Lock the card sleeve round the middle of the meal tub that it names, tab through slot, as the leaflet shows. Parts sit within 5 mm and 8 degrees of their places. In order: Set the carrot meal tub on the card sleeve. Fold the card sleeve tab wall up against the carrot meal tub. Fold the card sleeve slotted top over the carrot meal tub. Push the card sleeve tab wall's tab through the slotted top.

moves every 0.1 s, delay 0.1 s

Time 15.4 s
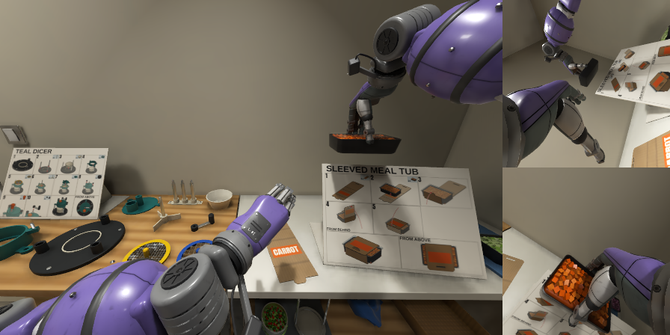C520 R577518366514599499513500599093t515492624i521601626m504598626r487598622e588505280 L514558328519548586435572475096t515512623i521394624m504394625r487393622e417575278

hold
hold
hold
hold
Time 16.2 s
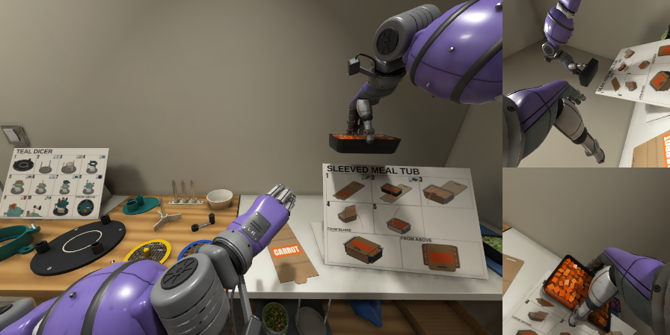C520 R576518366514599499513500599093t515492624i521601626m504598626r487598622e588505280 L515558328519548586435572475096t515512623i521394624m504394625r487393622e417575278

L534526505503509516500
L534529505503509516500
L534534504503510516500e520492513
L533537504503510516500
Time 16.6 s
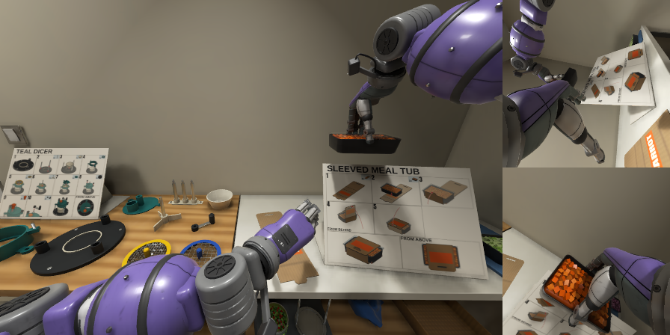C520 R576518366514599499513500599093t515492624i521601626m504598626r487598622e588505280 L528569331519549585418556487096t515512623i521394624m504394625r487393622e424574283

L533542504503510516500
L533544504502509516500
L531545504502509515500
L527542504502508513500e525498507
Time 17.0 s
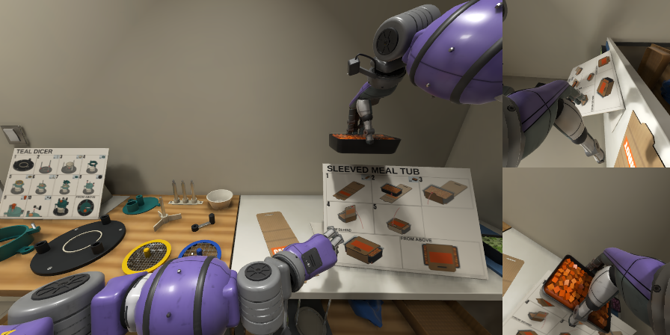C520 R576519366514599499513500599093t515492624i521601626m504598626r487598622e588505280 L544589333519550585406533502096t515512623i521394624m504394625r487393622e436573288

L516527502501505508500
hold
hold
hold
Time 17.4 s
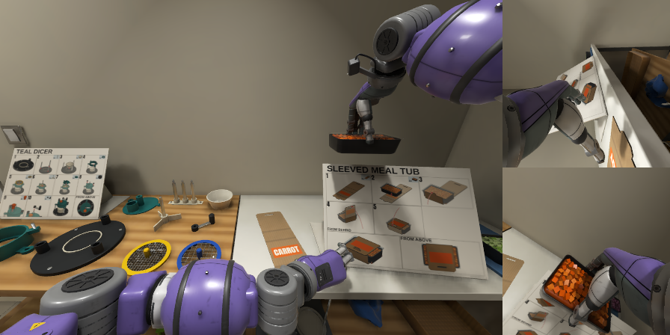C520 R576519366514599499513500599093t515492624i521601626m504598626r487598622e588505280 L548596333519550584404526507096t515512623i521394624m504394625r487393622e441572289

L500500500
R497500499 L501502500
R482504492500499500500 L501510500
R466509485500497500500 L500519500
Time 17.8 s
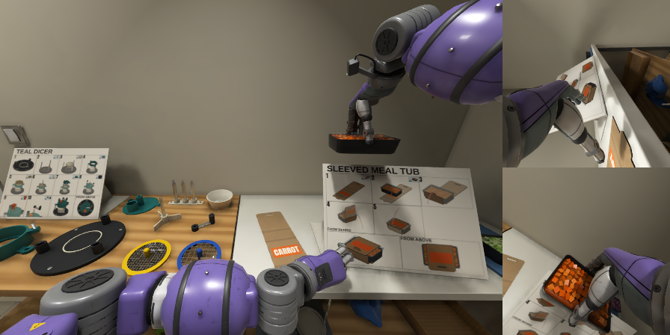C520 R576519366514599499513500599093t515492624i521601626m504598626r487598622e588505280 L548596333520550584404526507096t515512623i521394624m504394625r487393622e441572289

R457513480500496500500 L499519500
R457515480500496500500 L499514499
R458517481500496501500 L499507493
R458520481499496501500 L497503487
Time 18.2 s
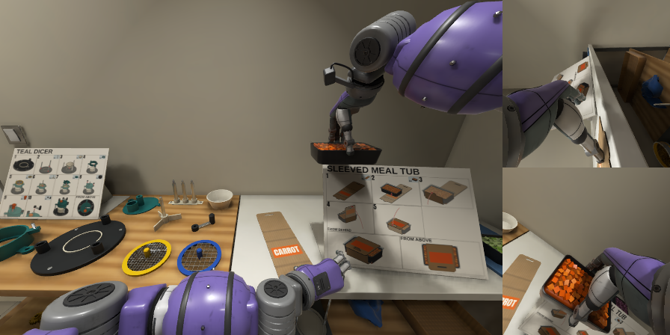C520 R557526357514599500506499600093t515492624i521601626m504598626r487598622e592507278 L548603333519550584404526507096t513512623i521394624m504394625r487393622e441578286

R459522481499496501500 L496501483
R460525482499496500500 L495500483t504501500
R464527484500496500500 L496500483
R466531484500495501500 L497499484t505501500e496503498
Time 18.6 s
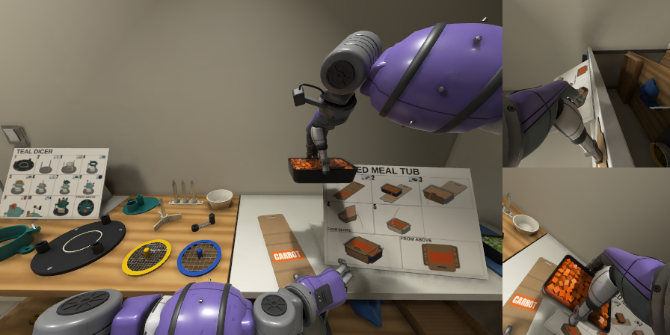C520 R542534351514599500502500600093t515492624i521601626m504598626r487598622e591509280 L546603327519550584404526507096t513512623i521394624m504394625r487393622e439579285

R469535485500495501500 L498494490e497498501
R473537487499495501500 L499489498t505501500e498493504
R476541489499495500500 L499484502e499491505
R481543491500495500500 L500486499500499500500t499500500e501491505
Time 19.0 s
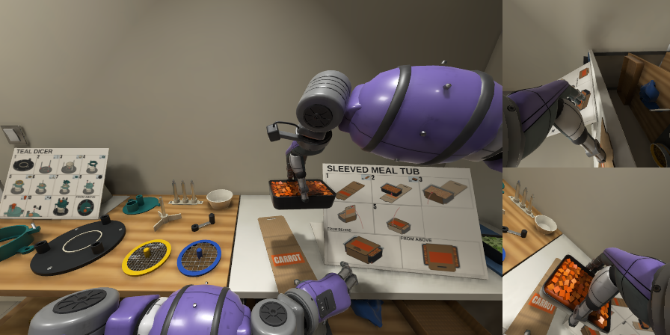C520 R529551344513599501494500600093t515492624i521601626m504598626r487598622e590515283 L546599323520551584404526507096t518513623i521394624m504394625r487393622e438578286

R486546493500494501500 L504493485499498504500
R492547495500495501500 L509502470499497508500t498499500
R497549497500495501500e506521502 L511510464499497510500
R501549499500495500500t500528503i499488502r500496501e507522501 L510516468499497509500t499500500
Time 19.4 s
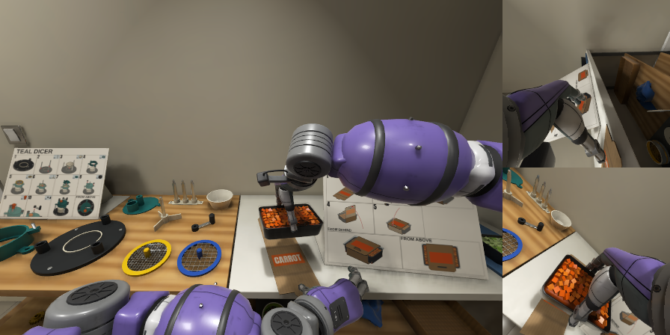C520 R525571342512599502486499599093t515492624i521601626m504598626r487598622e591524285 L548599314512553584402518503096t516512623i521394624m504394625r487393622e444577287

R504549501500495500500e507523500 L506523480499497506500e515507499
R506545501500496500500e507522499 L502526491e507512493
R505528501 L500518498500500501500e501510493
hold
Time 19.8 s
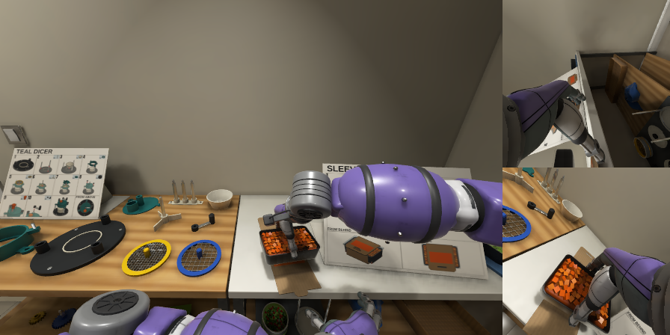C520 R527589342512599503481500598093t515492624i520601626m504598626r487598622e594532285 L549608309507554584401512500096t515512623i521394624m504394625r487393622e449582285

R500499500
L500500500
R500501501 L500500502
R502508505499502500500 L499502507500503501500
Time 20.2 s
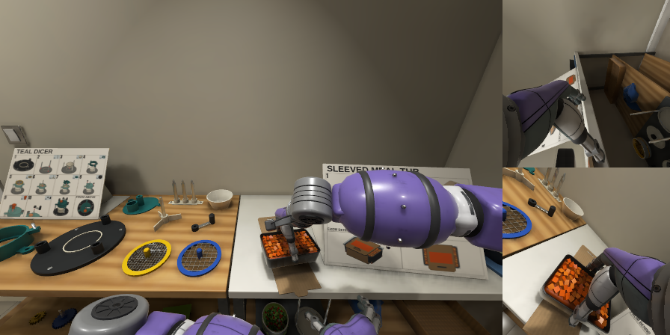C520 R527589343512599503481499598093t515492624i520601626m504598626r487598622e594532285 L549609309507554584401512501096t515512623i521394624m504394625r487393622e449582285

R503516508499503500500 L498504513500505502500
R503517508499503500500 L497504516500504501500
R502514505 L498501515500502500500
R501511501 L498500514
